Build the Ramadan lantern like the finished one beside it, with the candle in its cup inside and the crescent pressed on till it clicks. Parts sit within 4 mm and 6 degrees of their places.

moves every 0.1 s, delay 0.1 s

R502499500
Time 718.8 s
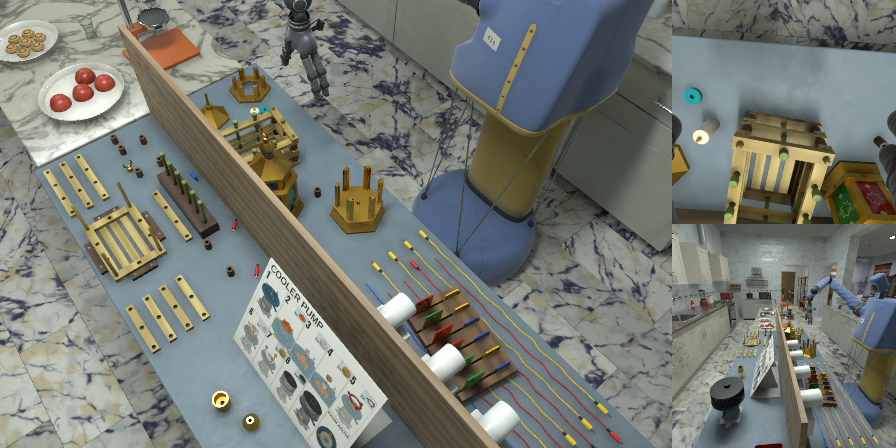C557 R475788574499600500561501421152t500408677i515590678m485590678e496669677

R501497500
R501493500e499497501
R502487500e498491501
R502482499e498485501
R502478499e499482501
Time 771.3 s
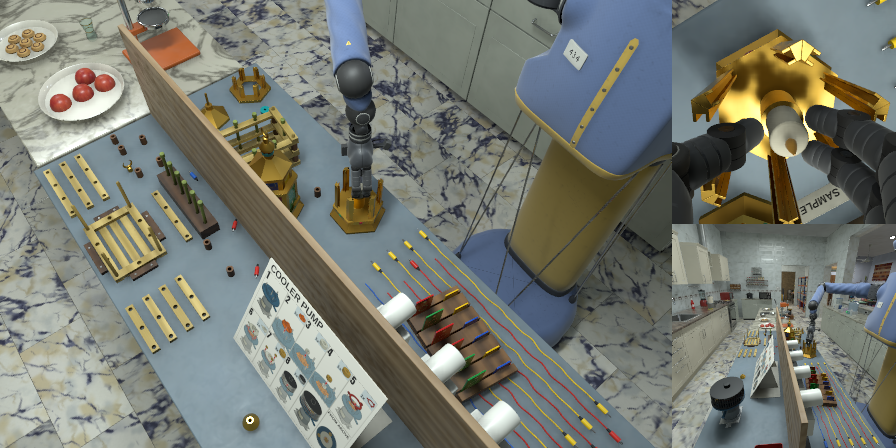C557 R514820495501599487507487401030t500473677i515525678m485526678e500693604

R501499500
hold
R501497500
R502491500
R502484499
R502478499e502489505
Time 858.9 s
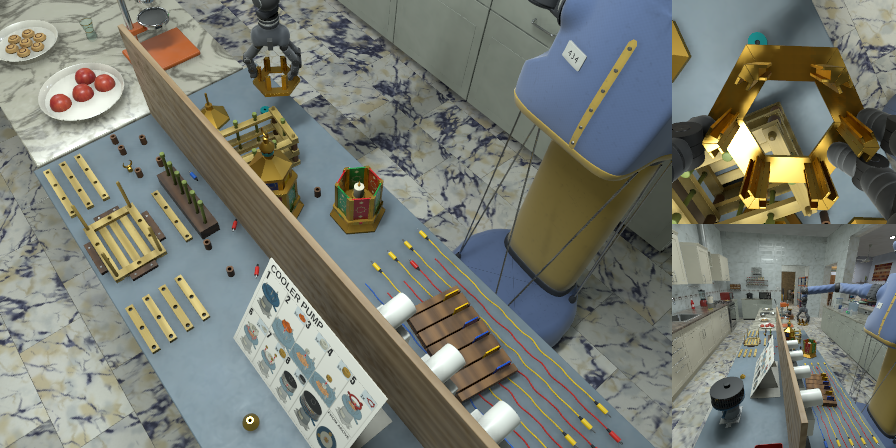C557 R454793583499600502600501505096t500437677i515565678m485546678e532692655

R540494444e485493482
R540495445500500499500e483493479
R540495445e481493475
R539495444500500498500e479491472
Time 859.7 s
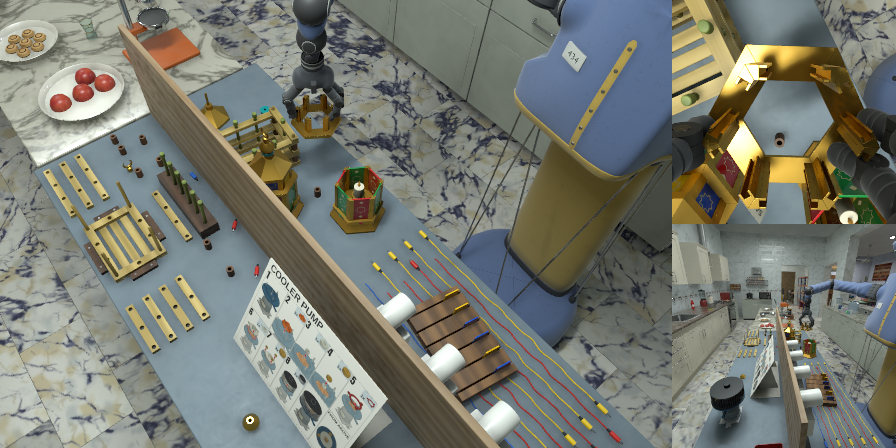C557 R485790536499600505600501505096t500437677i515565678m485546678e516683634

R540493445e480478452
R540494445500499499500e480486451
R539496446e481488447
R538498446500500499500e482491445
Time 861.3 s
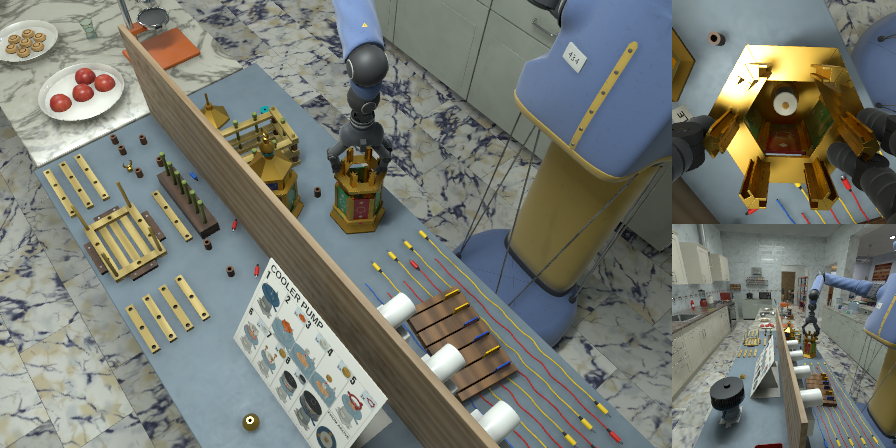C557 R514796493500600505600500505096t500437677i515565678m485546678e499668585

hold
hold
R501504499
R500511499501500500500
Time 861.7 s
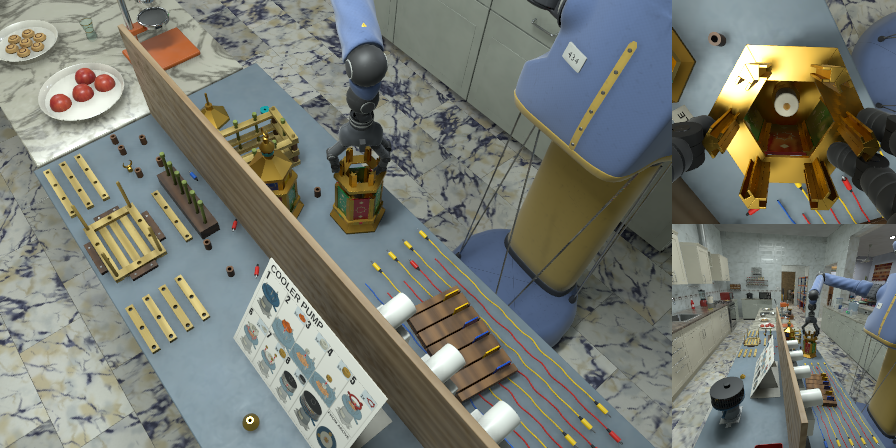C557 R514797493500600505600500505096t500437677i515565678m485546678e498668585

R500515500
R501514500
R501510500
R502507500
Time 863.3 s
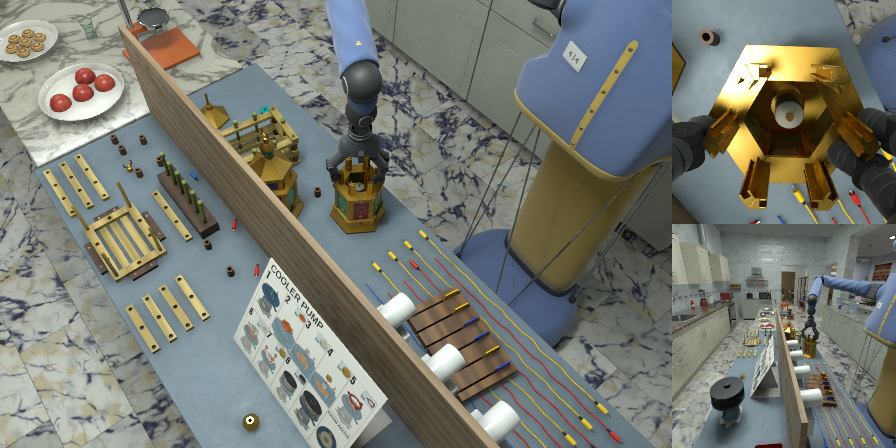C557 R513806493500600506600500505098t500436676i515566678m485546678e497674582

Rt500498500i500502500m500502500
Rt500497500i500503500m500504500
Rt500496500i500503500m500505500
Rt500491500i500510500m500522500
R502498500500499500500t500495500m500527499
Rt500498500i500503500m500526498
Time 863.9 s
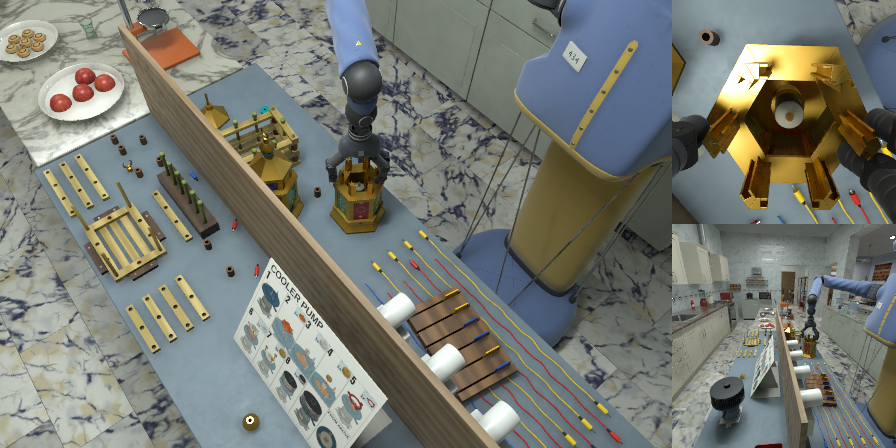C557 R513806493500600506600500506121t500428676i515576678m485566678e497674582

Ri500497500m500511499
Ri500494500m500498500
Ri500494500m500493501
Rm500494501
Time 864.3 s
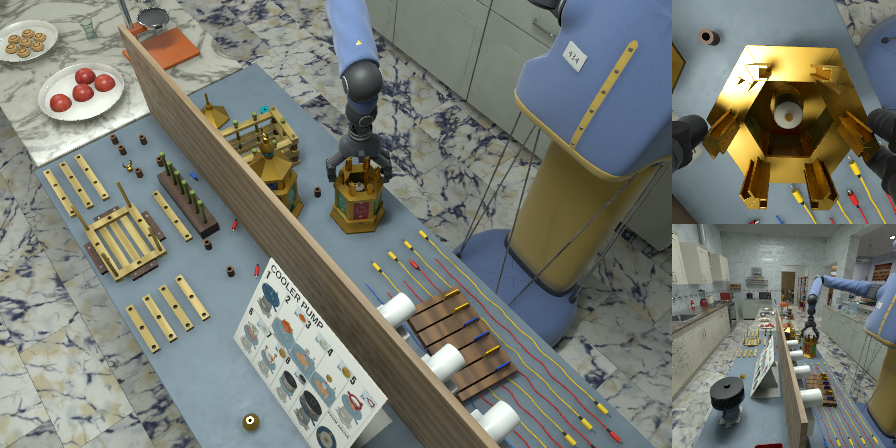C557 R513806493500600506600500506121t500429676i515572678m485573677e497673583

hold
hold
R501491499m500499500
R501483499t500502500i500495500m500495500
R502477500t500510500i500487500m500487500
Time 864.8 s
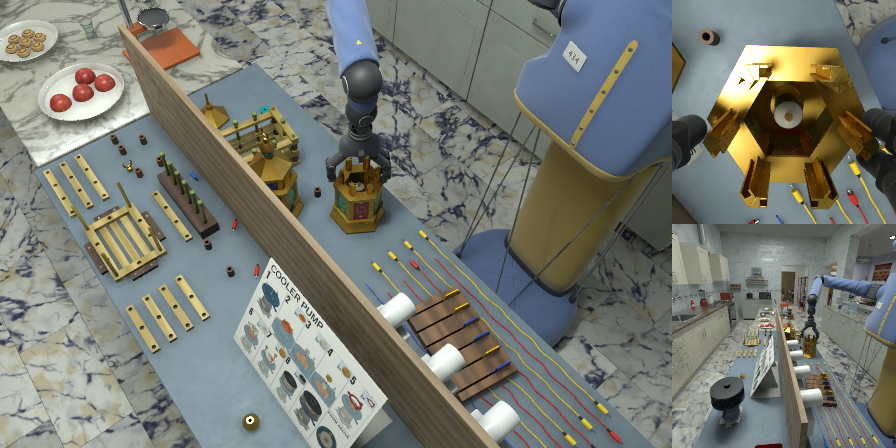C557 R513804493500600506600500506119t500429676i515570678m485570678e497672583

R503475498500501500500t500511500i500495500m500487500e504487505
R509473490500503500500t500509500i500502500m500487500e503485496
R516473480500505500500t500498501i500496501m500498501e501486485
R527479468500510499500t500500501i500491501m500498501e499489469
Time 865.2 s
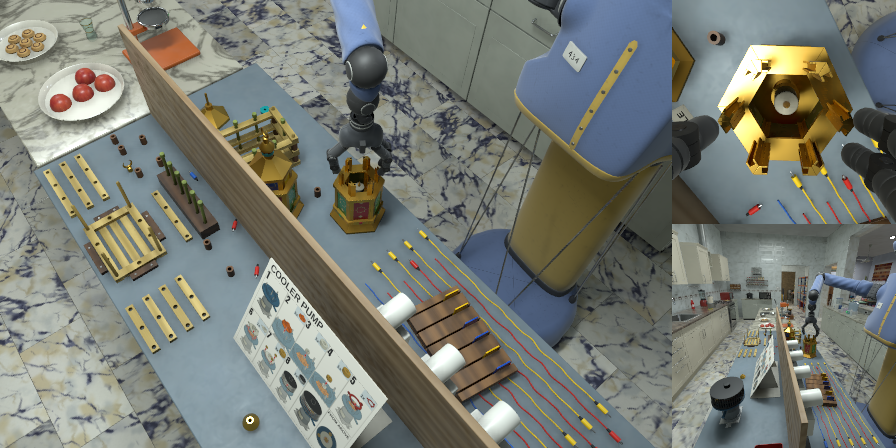C557 R516793491500600506600500503098t500439677i515565678m485555678e498665581

R536487459500515499500t500498500i500496500m500496500e497494457
R540497454499519499500t500509500i500492500m500489500e496501452
R540506455499522499500t500512500i500489500m500489500
R539515457499524499500t500511500i500488500m500488500
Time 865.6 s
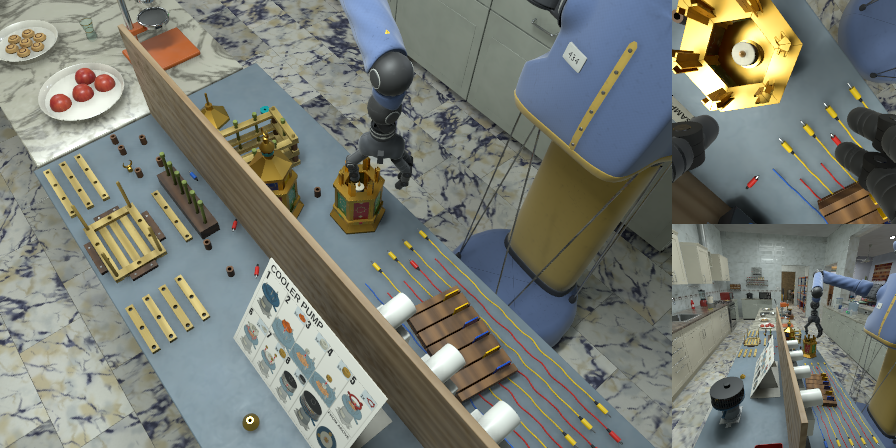C557 R530790473502600505598499479089t500441677i515556678m485549678e496664559

R538522458498524499500t500508500i500488500m500488500e496525454
R537526459497524499500t500510500i500488500m500488500e498526456
R537526459497524499500t500511500i500488500m500487500e500528456
R537526459497524500500t500512500i500488500m500487500e502530455
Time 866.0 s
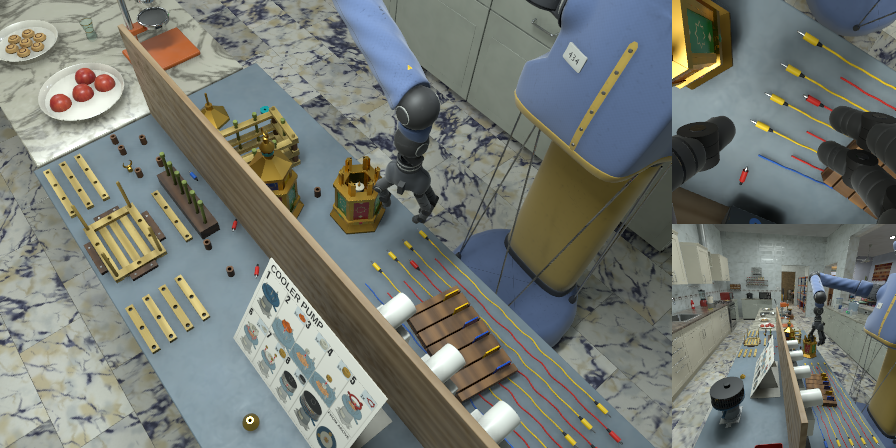C557 R543798457504600502586498449065t500452677i515542678m485537679e496671542

R537527459498524500500t500513500i500487500m500487500e505531453
R537527459498522500500t500513499i500487499m500494499e508531452
R537527458498520500500t500514499i500488499m500495499e510531453
R537527459498517501500t500506500i500495500m500497500e514530451
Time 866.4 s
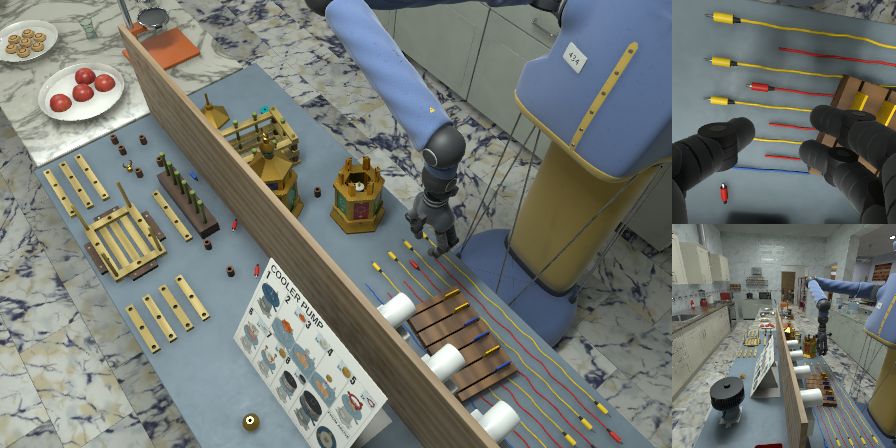C557 R561812436504600498561496421031t500470677i515525678m485522678e499687514

R535528462498513501500t500505500i500496500e516530454
R528530469498509501500i500499500m500499500
R519531479498506500500t500509497i500494498m500494498
R510526490t500502499i500499500m500498499
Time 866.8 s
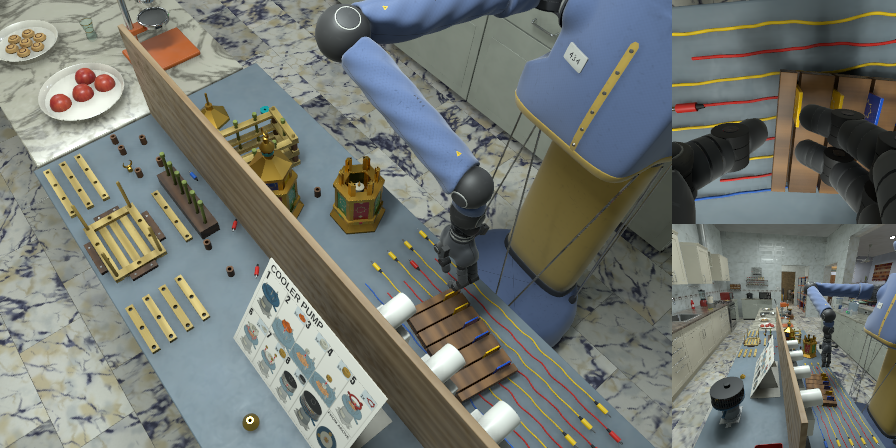C557 R574825420503600496545495411021t500477677i515521678m485520678e506699496

R503518498t500506498i500495499m500495499
R500509500t500498501i500501501m500503501
Rm500503501
hold
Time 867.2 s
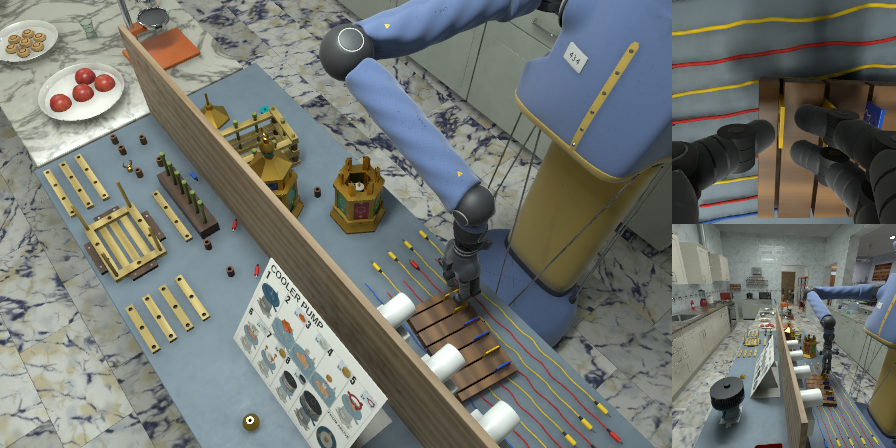C557 R575832419503600495544494410014t500481675i515518677m485517677e506704495

Rt500499501
R501500499i500501500
R500505499
R499511499
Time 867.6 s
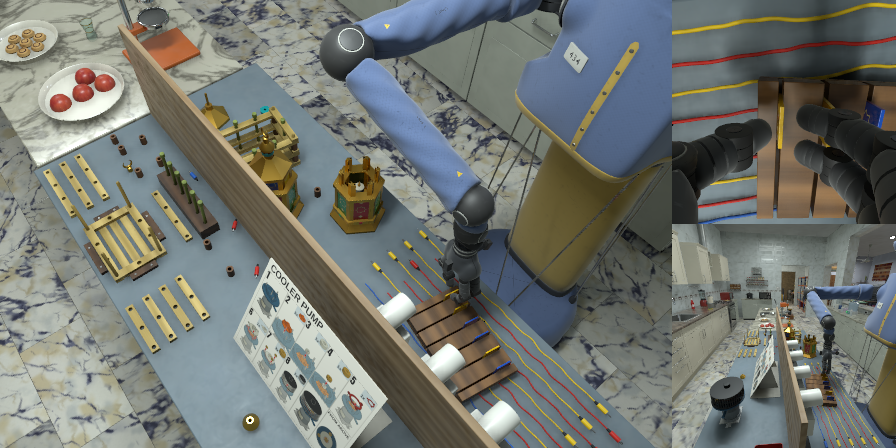C557 R575832419503600495544494411018t500479676i515519678m485519678e506704495

R499514499e501508499
R500513499500500501500
R501507500
hold
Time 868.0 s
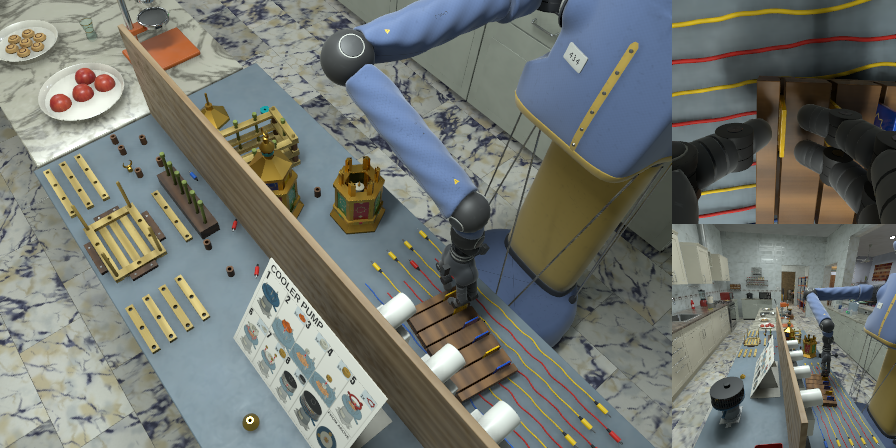C557 R574837418503600495544494411018t500479677i515519678m485519678e507707494

hold
Rt500504500i500496500m500496500
Rt500505500m500495500
Rt500505500i500496500m500495500
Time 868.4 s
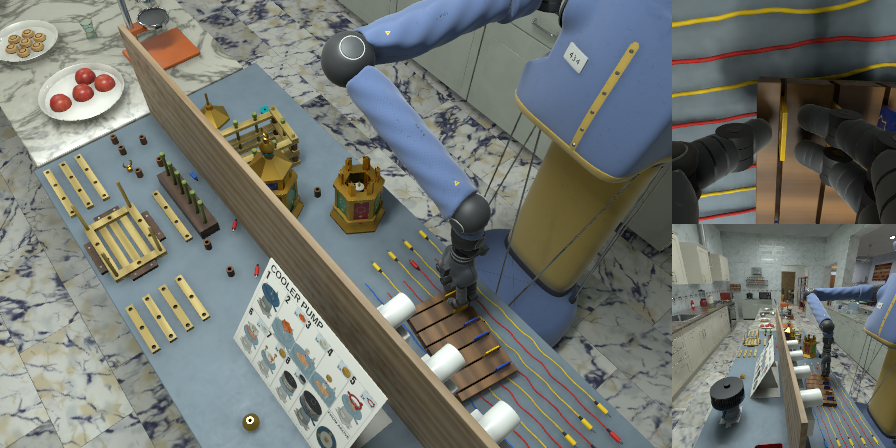C557 R574838418502600495544494411017t500480677i515519678m485519678e507707494

Rt500505500i500495500m500495500
Rt500505500m500495500
Rt500505500i500495500m500495500
Rt500505500i500495500m500495500
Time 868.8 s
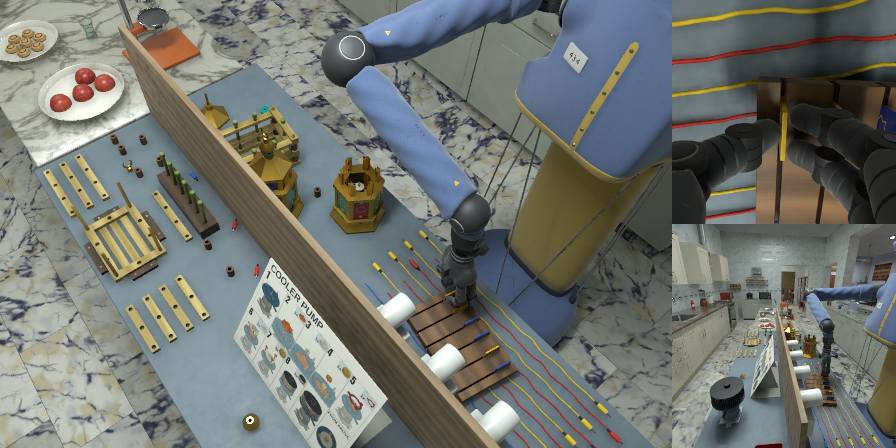C557 R574838418502600495544494411003t500487677i515513678m485512678e507707494

Rt500500499i500495500m500500499
Rt500504498i500498499m500497498
Rt500508496i500496497m500494497
Rt500513494i500494496m500491496
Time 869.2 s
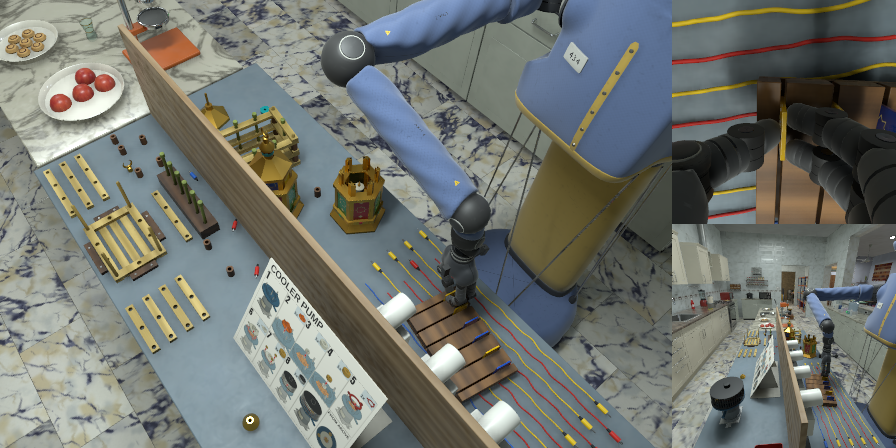C557 R574838418502600495544494411001t500487677i515510678m485511678e507707494

Ri500492497m500491497
Rt500511495i500492497
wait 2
R501496500
R501492500
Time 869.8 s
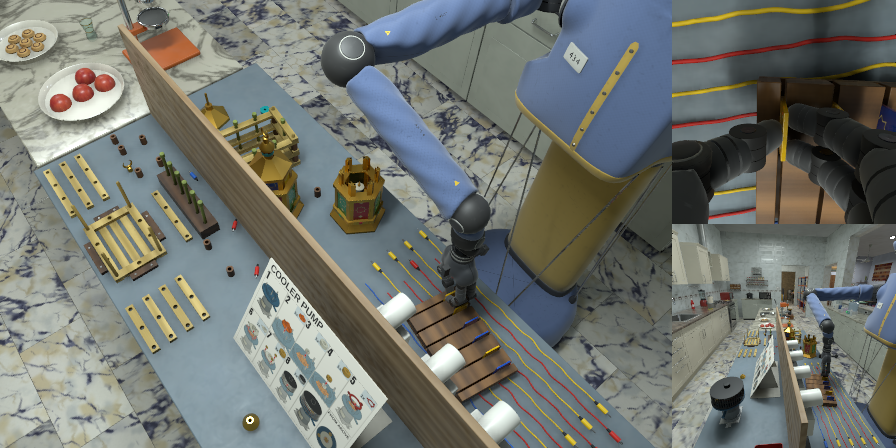C557 R574838418502600495544494411000t500489676i515510678m485510678e507707494

R501487499
R501483499
R501485500
R502489500
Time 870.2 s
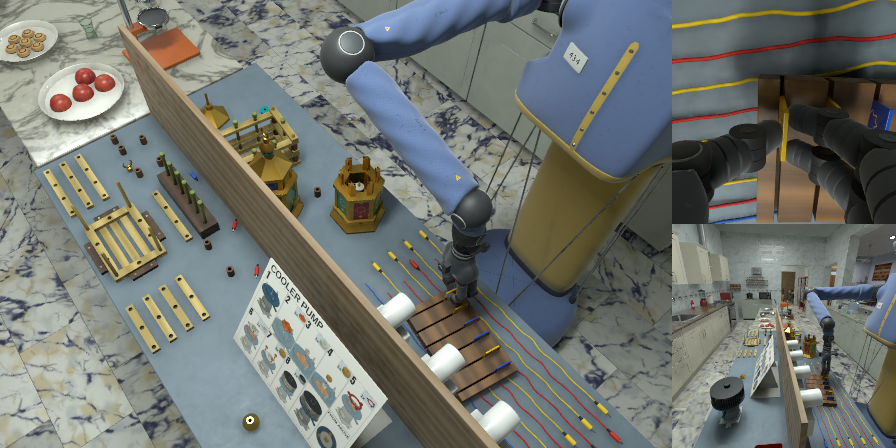C557 R574832418502600495544494411000t500489676i515511678m485510678e506703495

R502494500
hold
hold
R501491500
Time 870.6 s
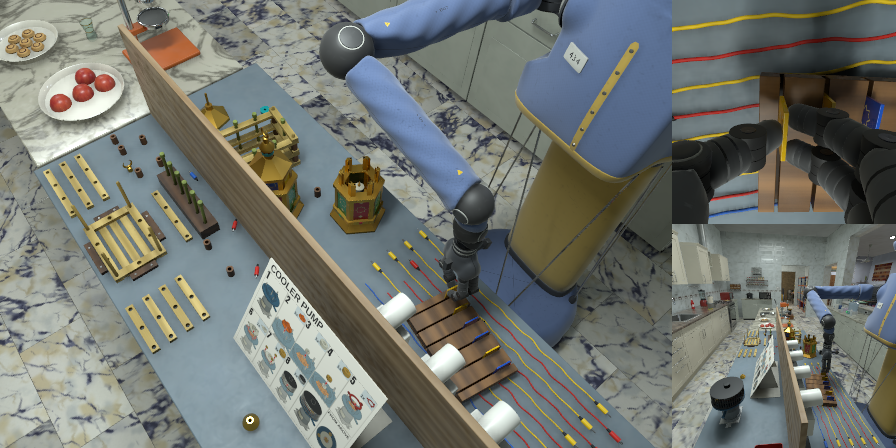C557 R574830418502600495544494411000t500489676i515511678m485510678e506702495

R499482502
R492474512500498500500e492479517
R484470523500495500500
R477468534500492500500
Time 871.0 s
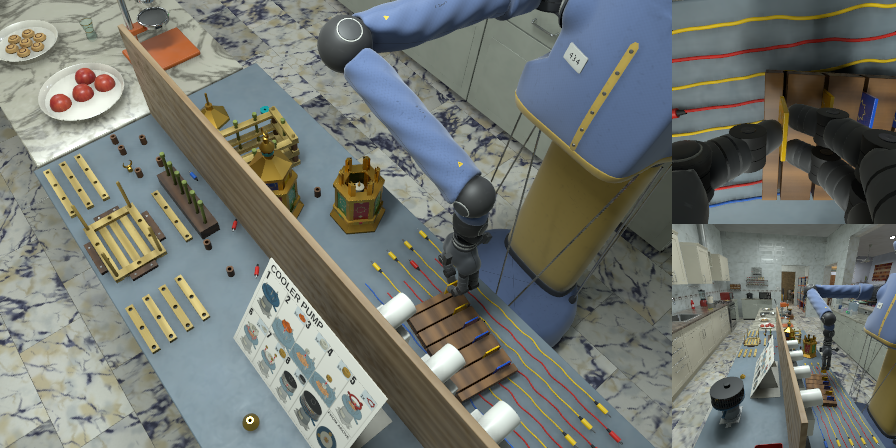C557 R572824421502600495545494411000t500489676i515511678m485510678e505697499

R472468541500490499500
R469469543500488499500e482473561
R469470544501487499500e487472559
R469470543501485500500e490475560
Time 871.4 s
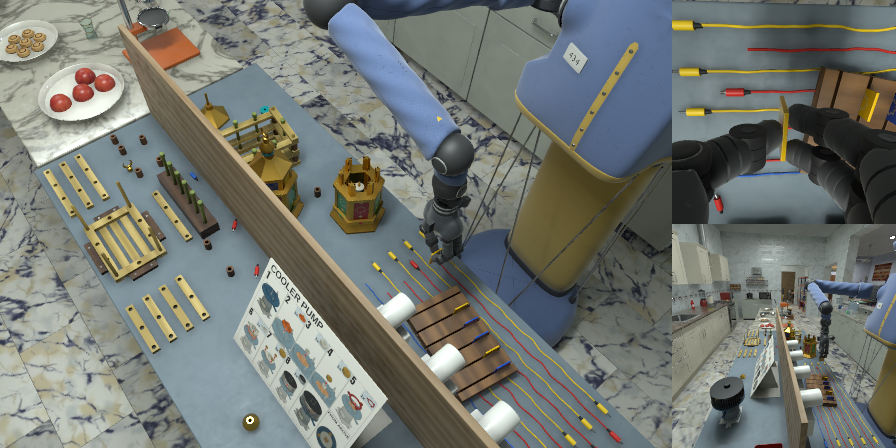C557 R561811438504600494558493419000t500489676i515511678m485510678e497685521

R469470543501484500500e492476564
R469470544500484500500e496478566
R469470544500485500500e499480567
R469470544501485499500e502482567
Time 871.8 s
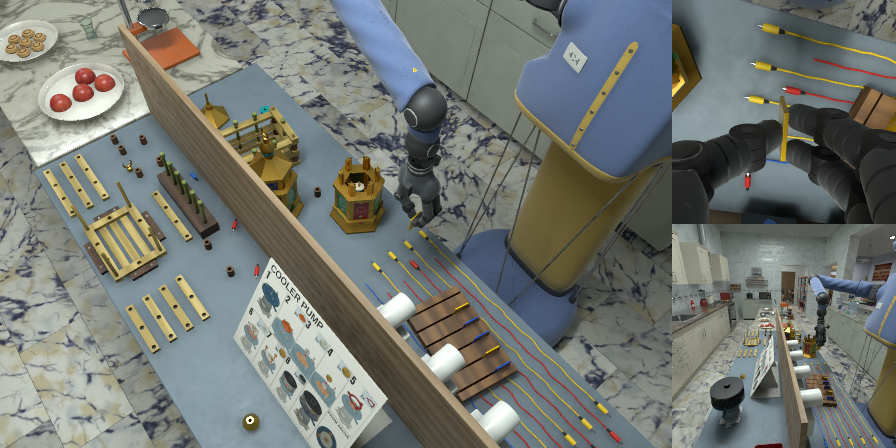C557 R547798457505600495575493434000t500489676i515511678m485510678e494674549

R469470544501486499500e506483566
R468470543501488500500e509485564
R469473542501490500500e511490560
R474487536501492500500e509499548
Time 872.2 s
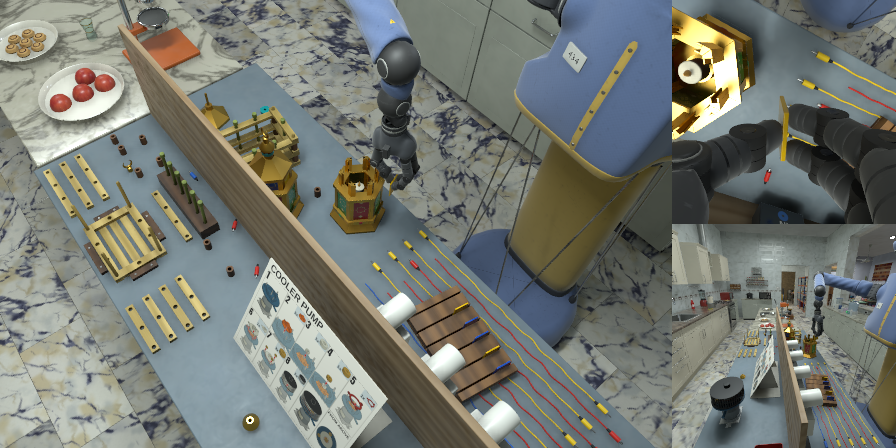C557 R533785477507600495587492451000t500489676i515511678m485510678e497667578

R481503528501495500500e506506533
R490512514
R497514503
R501509499501500501500
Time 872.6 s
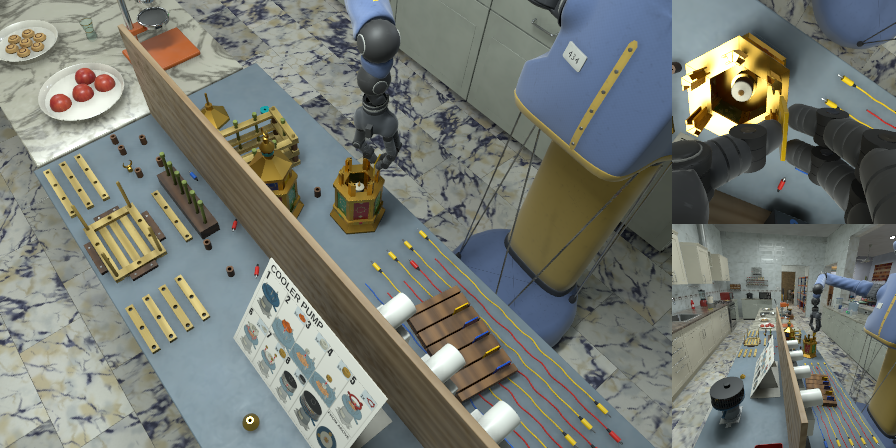C557 R525786490508600496590491458000t500489676i515511678m485510678e500669593

hold
hold
hold
R501500500
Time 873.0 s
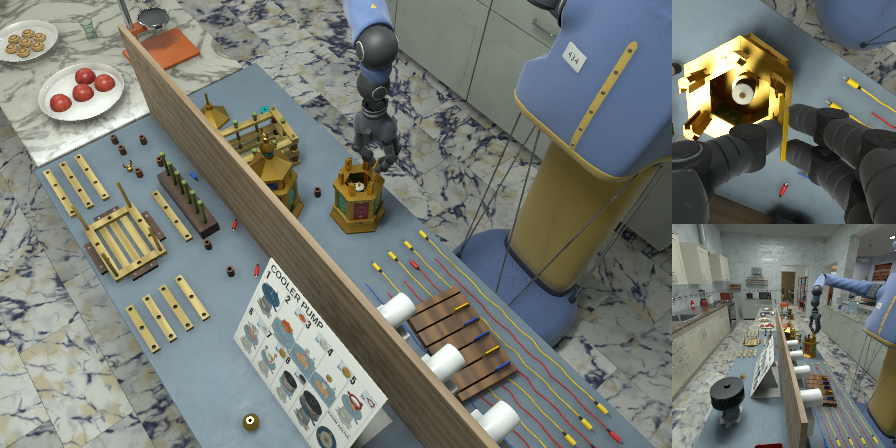C557 R525787490507600497591492458000t500489676i515511678m485510678e500669592

R501503500499500501500
R501505499
R502505499
R502504499
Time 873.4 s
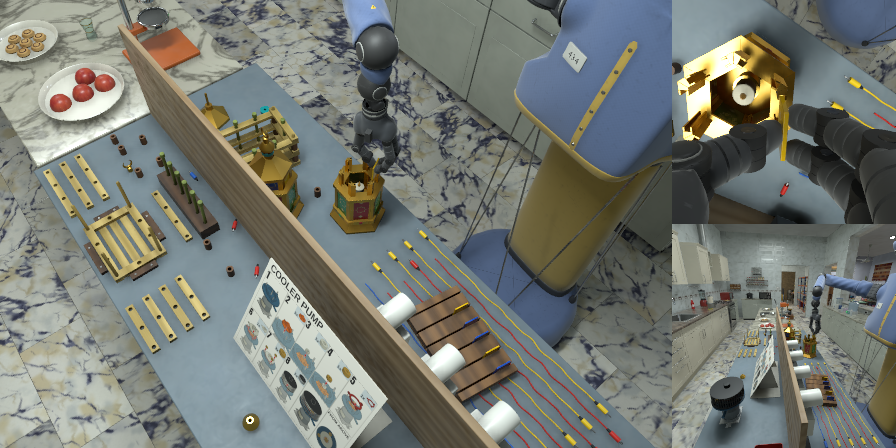C557 R525789490507600496591492458000t500489676i515511678m485510678e500670593

R502503500
R501501500
hold
hold
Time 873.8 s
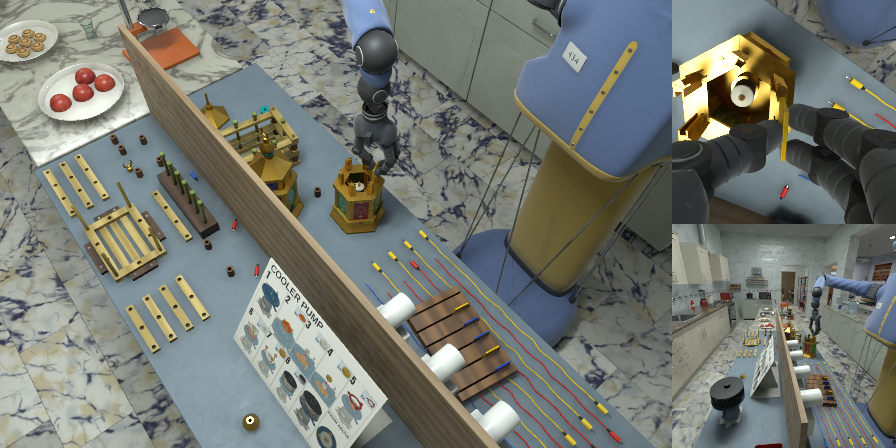C557 R525791490507600496591492458000t500489676i515511678m485510678e499671592

hold
R502503500
R502508500
R502513500
R502516499t500508497i500493497m500493497
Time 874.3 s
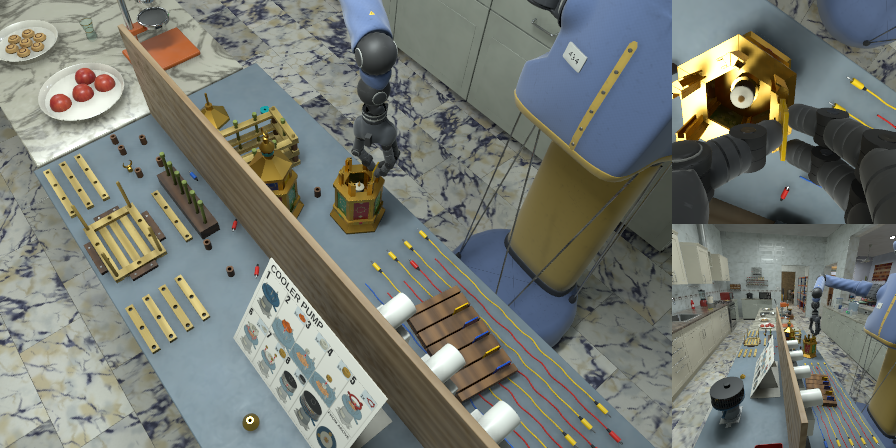C557 R525793490507600496591492458000t500489676i515511678m485510678e499672592

R501514500t500503499i500498499m500498499e498509501
R501508500t500499500i500501500m500501500e499505503
R502503500t500498500i500502500m500502500e500503503
Rt500497500i500503500m500503500
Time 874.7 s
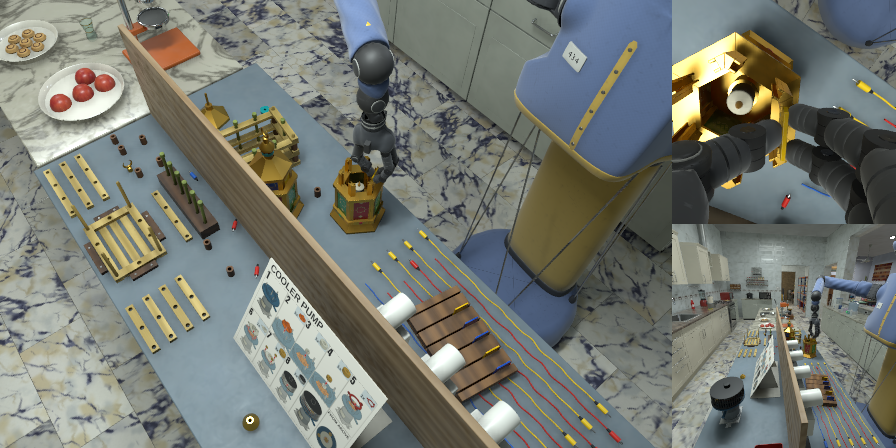C557 R524799490507600496591492458002t500487676i515512678m485512678e498676591

Rt500496500i500504500m500504500
Rt500495500i500505500m500505500
Ri500503500
hold
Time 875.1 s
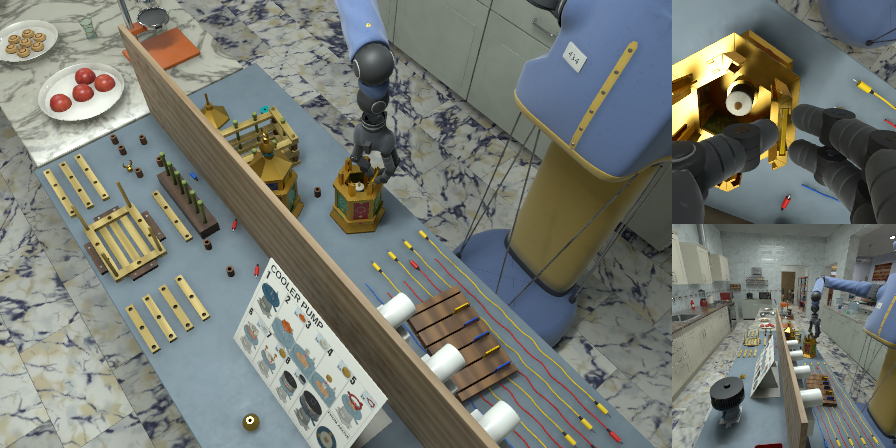C557 R524799490507600496591492458010t500483676i515516678m485516678e498676591

hold
hold
hold
R502492499t500498500i500502500m500502500
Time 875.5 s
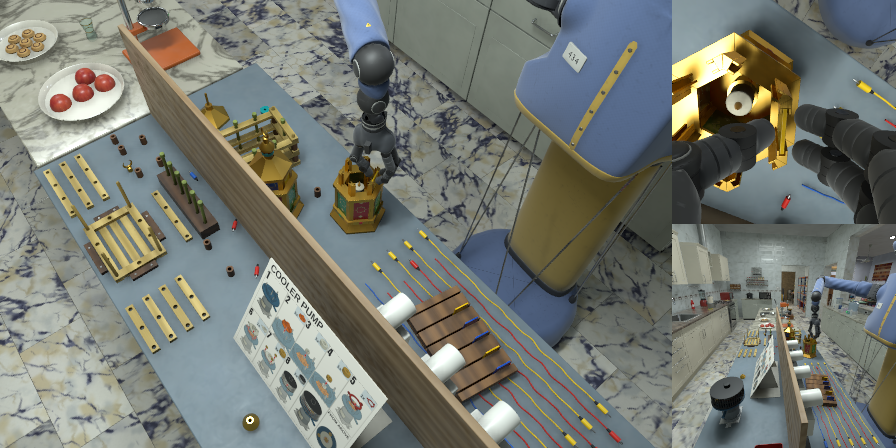C557 R525799490507600496591492458014t500481677i515517678m485518678e498676591

R503484498
R509481489500502500500t500498500i500502500
R517483478500504500500
R525493464500506500500e494494459
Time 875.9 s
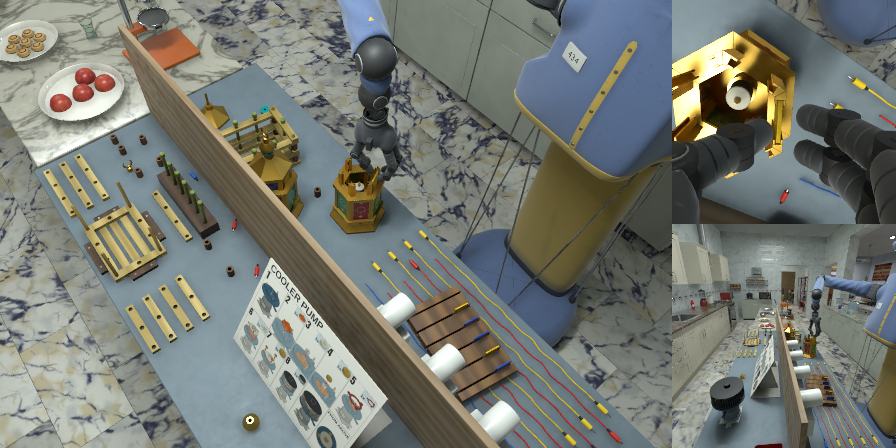C557 R527793487507600496590492457017t500479677i515519678m485519678e498672586

R531505455501508500500e491499446
R534514452501510500500e492508439
R534518453500512500500e495514440
R534518455500513501500e497516441
